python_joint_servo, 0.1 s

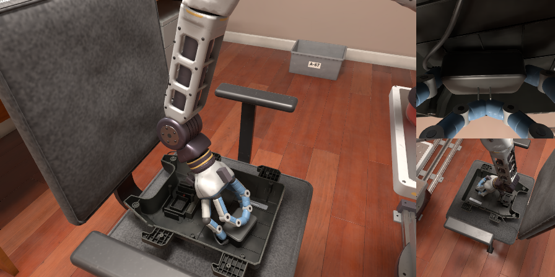R joints -19 69 97 25 52 99, 667 213 512, -63 13 -77, -21 -98 0, 75, tips 18 -47 146, 18 43 146, -18 5 140, -18 -5 140. Torso joints 266. Base. Camera 552 634 1085, 33 -72 -61, -91 -41 -1
arm.servo_j([-0.339, 1.206, 1.699, 0.441, 0.904, 1.731])
arm.gripper.move(0.075)
arm.move_thumb(0.018, -0.047, 0.146)
arm.move_index(0.018, 0.043, 0.146)
arm.move_middle(-0.018, 0.005, 0.140)
arm.move_ring(-0.018, -0.005, 0.140)
torso.move(0.266)
base.move(0.000, 0.000, 0.000)

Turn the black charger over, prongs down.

arm.servo_j([-0.361, 1.117, 1.801, 0.435, 0.789, 1.745])
arm.gripper.move(0.060)
arm.move_thumb(0.018, -0.005, 0.135)
arm.move_index(0.018, -0.014, 0.123)
arm.move_middle(-0.018, -0.023, 0.122)
arm.move_ring(-0.018, 0.023, 0.122)
